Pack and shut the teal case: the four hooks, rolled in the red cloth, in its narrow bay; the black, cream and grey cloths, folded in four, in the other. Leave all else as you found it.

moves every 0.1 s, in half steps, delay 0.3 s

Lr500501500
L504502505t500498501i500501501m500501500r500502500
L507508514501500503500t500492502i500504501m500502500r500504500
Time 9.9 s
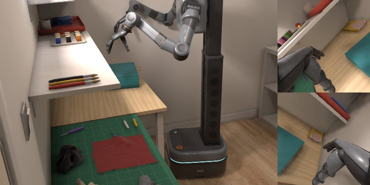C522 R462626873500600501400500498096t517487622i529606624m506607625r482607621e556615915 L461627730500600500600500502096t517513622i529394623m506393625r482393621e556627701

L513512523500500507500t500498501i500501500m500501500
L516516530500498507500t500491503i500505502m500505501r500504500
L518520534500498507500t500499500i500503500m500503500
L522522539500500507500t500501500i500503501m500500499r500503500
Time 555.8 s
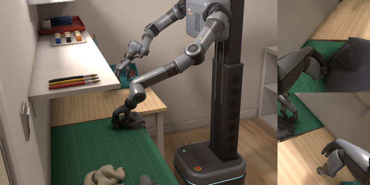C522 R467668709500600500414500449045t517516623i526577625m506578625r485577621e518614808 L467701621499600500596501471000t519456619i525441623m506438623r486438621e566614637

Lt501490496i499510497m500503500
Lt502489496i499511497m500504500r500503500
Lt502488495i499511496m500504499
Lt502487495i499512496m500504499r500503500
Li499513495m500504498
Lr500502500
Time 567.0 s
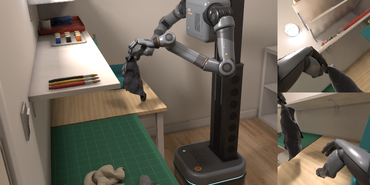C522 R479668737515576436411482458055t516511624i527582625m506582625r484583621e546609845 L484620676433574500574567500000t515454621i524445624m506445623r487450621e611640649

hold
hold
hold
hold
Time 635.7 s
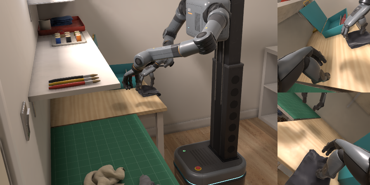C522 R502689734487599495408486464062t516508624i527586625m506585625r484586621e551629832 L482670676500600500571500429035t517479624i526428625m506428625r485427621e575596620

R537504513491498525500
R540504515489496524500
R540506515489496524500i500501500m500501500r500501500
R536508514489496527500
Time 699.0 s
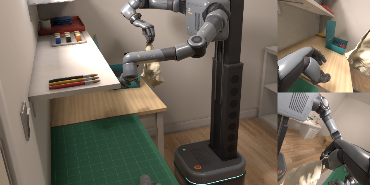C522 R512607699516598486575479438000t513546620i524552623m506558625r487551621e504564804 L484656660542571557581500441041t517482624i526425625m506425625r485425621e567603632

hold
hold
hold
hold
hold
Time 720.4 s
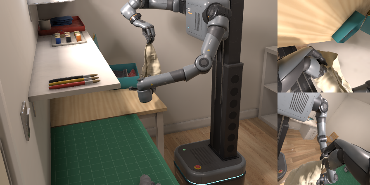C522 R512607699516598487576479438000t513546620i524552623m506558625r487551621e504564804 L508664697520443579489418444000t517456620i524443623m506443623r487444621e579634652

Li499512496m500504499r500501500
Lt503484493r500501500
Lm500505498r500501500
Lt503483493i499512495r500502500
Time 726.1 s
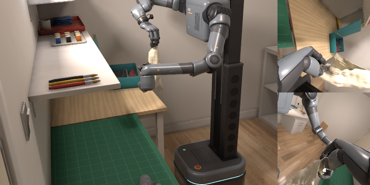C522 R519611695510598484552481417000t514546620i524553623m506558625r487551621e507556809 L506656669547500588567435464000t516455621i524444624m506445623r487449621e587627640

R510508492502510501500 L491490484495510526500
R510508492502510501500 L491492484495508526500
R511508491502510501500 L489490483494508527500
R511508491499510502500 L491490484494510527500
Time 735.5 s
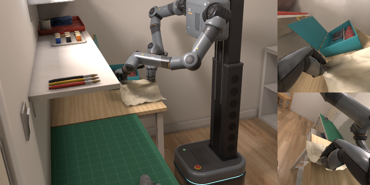C522 R515681738496599486479486403000t514546620i524555624m506557624r487551621e529592844 L462681725485597520559525423000t516454621i524444624m506446624r487449621e566633668

R500518522501502498500 L493518514e490496515
R501516517 L492514512e493496514
R503512514 L493510510
R504506508
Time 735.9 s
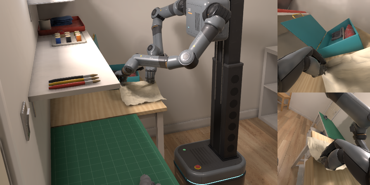C522 R513686743496599486477486404000t514546620i524555624m506557624r487551621e533594847 L461685730485597520559525423000t516454621i524444624m506446624r487449621e562630669

L496502499
hold
hold
R506498499 L497496493
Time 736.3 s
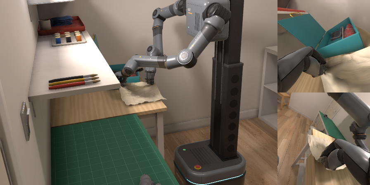C522 R512688746496599487476486404000t514546620i524555624m506557624r487551621e535595848 L460688733485597520559525423000t516454621i524444624m506446624r487449621e561630671

R508494496 L499492490
R509490489 L501490484
R510486485 L501488481
R511486483 L502488479
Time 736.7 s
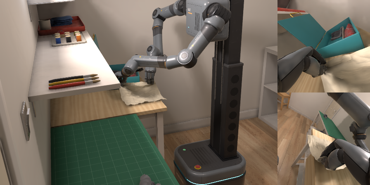C522 R513687745496599487476486404000t514546620i524555624m506557624r487551621e534595848 L460687732485597520559525423000t516454621i524444624m506446624r487449621e561630671

R511490483 L503488478
R511492483500498500500 L503490478
R511494481 L502494479
R512498479499498497500 L502500475
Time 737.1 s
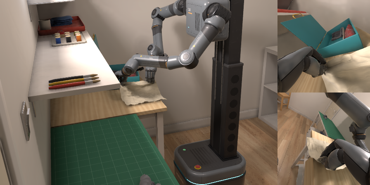C522 R514685742496599487476486404000t514546620i524555624m506557624r487551621e533594847 L461685729485597520559525423000t516454621i524444624m506446624r487449621e563630668

R512502479499498497500 L503502473
R512506479501498498500e483506482 L503504473
R511508476501498498500 L503506471
R512510475 L503508471
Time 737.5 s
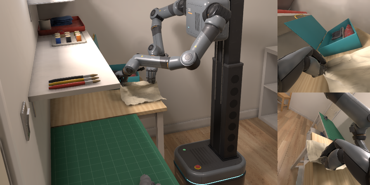C522 R515684738496599486477486404000t514546620i524555624m506557624r487551621e530594845 L462684725484597520559525423000t516454621i524444624m506446624r487449621e564630665

R513510473498496499500 L504510472
R513510473 L504510469
R512510475501498498500 L504510469
R512512475501498498500 L504508472
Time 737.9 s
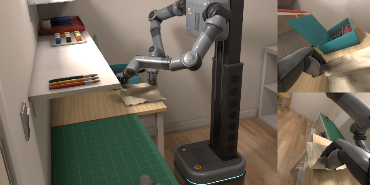C522 R517685732496599486478486403000t514546620i524555624m506557624r487551621e527597840 L464686719485597520559526423000t516454621i524444624m506446624r487449621e566631662

R511512476 L504508472
R513510477500498500500 L503510473
R512508479 L503510473
R512510479499498497500 L503510473
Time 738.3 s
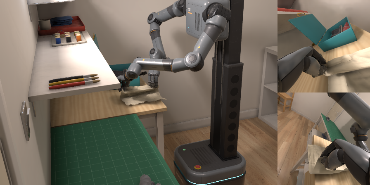C522 R518688726497599486480486403000t514546620i524555624m506557624r487551621e525601836 L466688713485597520559525423000t516454621i524444624m506446624r487449621e569631659

R513510477499496497500 L503510473
R513510477 L504510472
R512512479 L504510472
R512512479501498498500 L503510473
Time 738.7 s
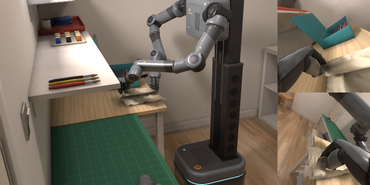C522 R520690721497599486481486403000t514546620i524555624m506557624r487551621e524604832 L467690708485597520559525423000t516453621i524444624m506446624r487449621e571631657

R512510479501496498500 L503510473
R511510481 L503510473
R512510482500498500500 L502510475
R511510483500498500500e493508481 L503508478
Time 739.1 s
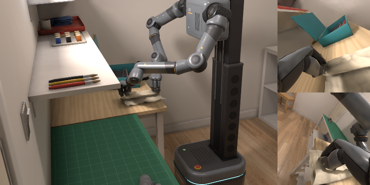C522 R521692716497599486483486402000t514546620i524555624m506557624r487551621e522607827 L469692703485597520559525423000t516453621i524444624m506446624r487449621e572631655

R511510483 L502506479
R510508485499498497500 L501506481
R509508489499498497500 L502508482
R508506491 L501506484
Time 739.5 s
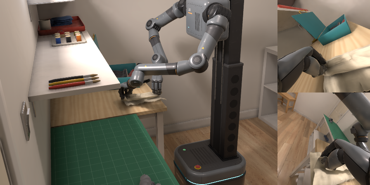C522 R522694712497599486484486402000t514546620i524555624m506557624r487551621e521610823 L470694698485597520559525423000t516453621i524444624m506446624r487449621e574631654

R509504494 L501504488
hold
R507502500
hold
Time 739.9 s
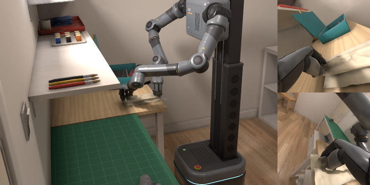C522 R523695710497599486485486402000t514546620i524555624m506557624r487551621e521611820 L471696695485597520559525423000t516453621i524444624m506446624r487449621e575631653

hold
R504500501504498498500 L498498496505500503500
R506498499509498497500 L497498493508500506500
R505496496514498497500 L498498492510500507500
R505496496517498497500 L498496492511502509500
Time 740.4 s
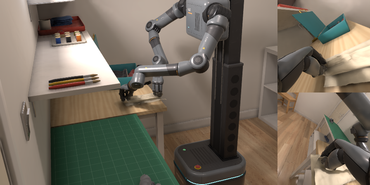C522 R523695709497599486485486402000t514546620i524555624m506557624r487551621e521612820 L471696695484597521559526423000t516453621i524444624m506446624r487449621e575631653

R505496496521498494500 L497496491514502512500
R505494496525498495500 L498498489517502511500
R508494496525498495500 L498496489518502512500
R508494496525498495500e467444430 L496496488519502515500
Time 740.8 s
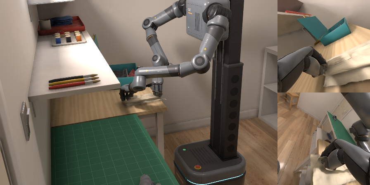C522 R523695709499600497486497401000t514547620i524555624m506558625r487551621e515606814 L471695694479594528556535425000t516454621i524444624m506446624r487449621e576632653

R508494496528498495500e472442423 L496496488519502515500i499514494
R508494496528498495500 L496496488520502513500
R511494495525498495500 L498496489518502512500
R511496498525498495500 L495494489517502514500
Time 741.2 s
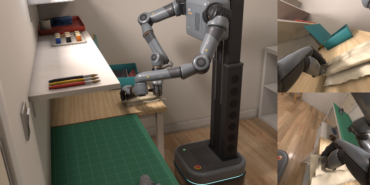C522 R523693708501599515487515402000t514547620i524555624m506558625r487551621e507596801 L471695693471586541551550430000t517454621i524444624m506446624r487449621e577634655

R510496499523500494500 L494494491516502513500
R511496498521500494500 L494496491514502512500
R513498499516498494500e503478456 L493496493511502509500
R512500501513498494500m500491496e503482466 L494494494507500507500
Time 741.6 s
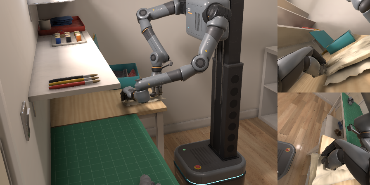C522 R524692707502594533489533406000t514547620i524555624m506558625r487551621e504586786 L471694691465577553544563437000t517454621i524444624m506446624r487449621e575634658

Re503492478 L493494496504500505500
hold
hold
hold
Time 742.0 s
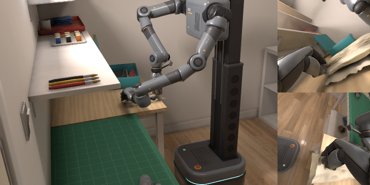C522 R524692707503590543490543410000t514547620i524555624m506558625r487551621e505581777 L472694691461572558540570441000t517454621i524444624m506446624r487449621e572633660

hold
R512502503502496497500
R512502503502488497500
R512502503501482496500
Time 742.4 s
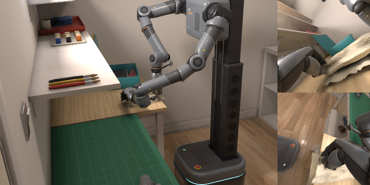C522 R523692707503590543490543410000t514547620i524555624m506558625r487551621e505581776 L472694691462571559540570441000t517454621i524444624m506446624r487449621e571633660

R512502503501478496500
R511500502501474496500
R509500504501470498500 L496496499
R509502504501468498500
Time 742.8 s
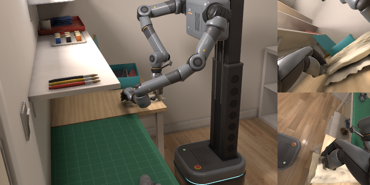C522 R524692707499590543499543410000t514547620i524555624m506558625r487551621e505580775 L471694691462571559540570441000t517454621i524444624m506446624r487449621e571633660

R511502502501468496500
R508500503501468496500e504480479 L497496498
R506500502502466497500e506482477 L498496499502500501500
R506500502501466498500
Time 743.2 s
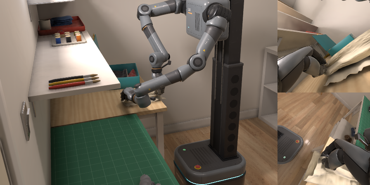C522 R524692707489590542519544412000t513547620i524555624m506558625r487551621e505578773 L471694691461571558540570441000t517454621i524444624m506446624r487449621e572633660

R506500502501470498500
R504500505501474498500
R502500504501476498500
R503500502501480498500
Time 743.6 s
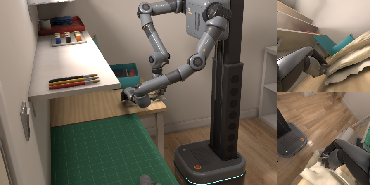C522 R524692707479590539540544420000t513547620i524555624m506558625r487551621e506575769 L471694690461571559539571441000t517454621i524444624m506446624r487449621e571633660

R504498501501484498500
L500500500
hold
hold
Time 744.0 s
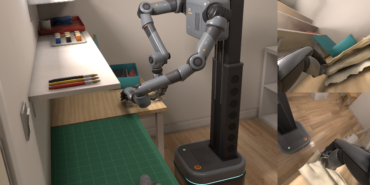C522 R524692707473590535553544427000t513547620i524554624m506558625r487551621e507574767 L471694690461571559539571441000t517454621i524444624m506446624r487449621e571633660

L499498502
R502500501
hold
R503502502 L499502502
R502506504500502500500e502500494 L499504502
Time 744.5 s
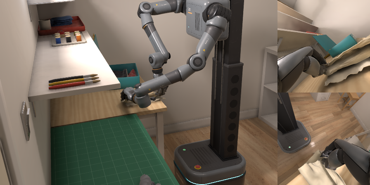C522 R524692707473590535554544429000t513547620i524554624m506558625r487551621e507574767 L471694691461571559539571441000t517454621i524444624m506446624r487449621e571633660

R502512504500504500500 L498508503
R503514502498504499500 L497510505
R503516502498506499500 L498510506
R501516503500506500500 L497510505
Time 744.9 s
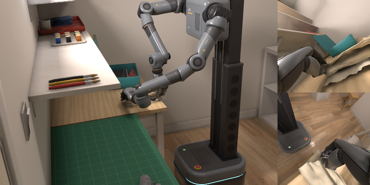C522 R524693707473590535553544428000t513547620i524554624m506558625r487551621e507574766 L471694691461571559539571441000t517454621i524444624m506446624r487449621e571633660

R502512504501504498500 L497510505
R502510504501504498500 L498506503
L499502502
R503502502
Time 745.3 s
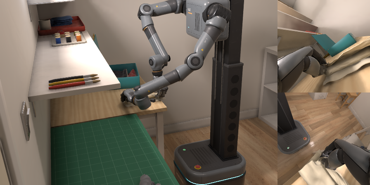C522 R524696707474590536551544426000t513547620i524554624m506558625r487551621e507577766 L471697692461571559539571441000t517454621i524444624m506446624r487449621e569632662

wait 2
Rt506513494i499489495m500492497 L497498501t503485493i499513495m500505498
Rt505504499i500495498m500495498r500503500 Lt502495498i499507498m500501499r500497500
Rt504493503i500501500m500498500r499506500 Lt501506501i500501499m500498500r499494500
Rt503489504i500503501m500499500r499507500 Lt500510502i500498500m500496500r499493500
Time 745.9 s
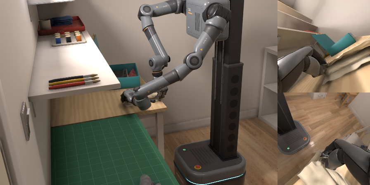C522 R524697707475590536550544425000t513547620i524554624m506558625r487551621e507578766 L471698692461571559539571441000t517454621i524444624m506446624r487449621e567631663

Rt503489502i500503500 Lt500510503
Rt502492501r500502500 Lt499508502
Ri500504500m500503500r500503500 Lt500505501i500497501m500497501r500497500
Rt500498500 Li500497500r500497500
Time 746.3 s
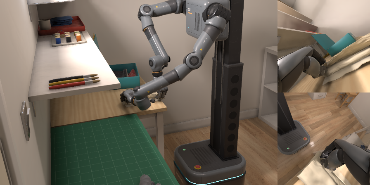C522 R524697707476590536550544425000t516541623i524556624m506557625r487556621e507578766 L471698692461571559539571441000t518459622i524443624m506444624r487444621e567631663

Lm500498500
Lt500502500
Rt500497500i500503500m500503500r500503500 Lt500505500i500497500m500497500r500497500
R499500497 L501500498t500506499
